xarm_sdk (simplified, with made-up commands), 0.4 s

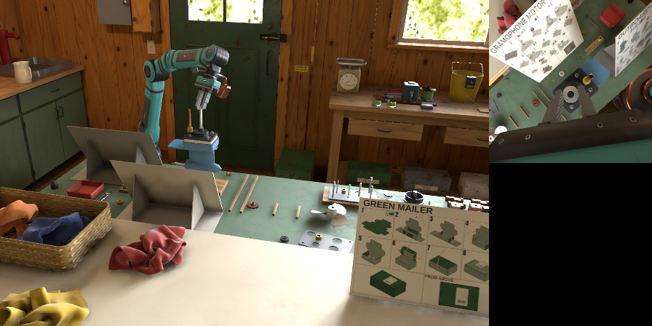R 572 528 407, 38 -22 -90, -50 -86 0, 28. Base. Camera 2327 1118 967, -89 -20 -41, -22 97 2
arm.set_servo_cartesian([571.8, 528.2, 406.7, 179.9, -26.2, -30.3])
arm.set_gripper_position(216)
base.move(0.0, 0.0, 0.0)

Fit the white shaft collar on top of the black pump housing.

arm.set_servo_cartesian([571.8, 528.6, 361.6, 180.0, -25.7, -29.8])
arm.set_gripper_position(140)
base.move(0.0, -0.2, 0.0)
